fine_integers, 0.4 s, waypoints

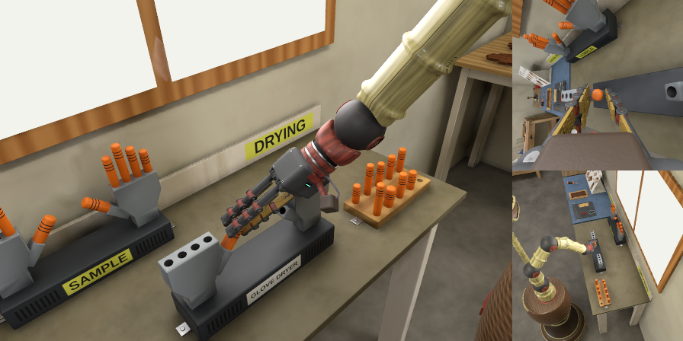R 567 341 178, 46 61 -65, -5 -71 -70, 33. Base. Camera 162 642 651, 62 -53 -57, -69 -72 -8
56739,34084,17816,-23165,2869,-5376,3319,0,0,0

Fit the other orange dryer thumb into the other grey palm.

51293,23679,22846,-24690,332,-4778,3319,1,9,0
